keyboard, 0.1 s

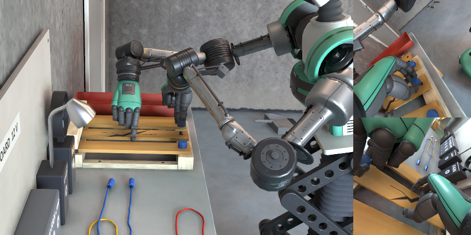R -88 616 1343, 0 100 0, 5 0 -100, 28, tips 16 17 124, 17 76 126, 6 45 62, -10 42 57, -22 41 51. L 41 575 1348, 0 100 0, 5 0 -100, 13, tips 15 -34 124, 23 -64 125, 5 -61 125, -10 -42 56, -22 -42 51. Base. Camera 1464, 2 39 92, 100 -5 0

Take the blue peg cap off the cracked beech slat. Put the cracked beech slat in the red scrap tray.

R> x15 L> x13
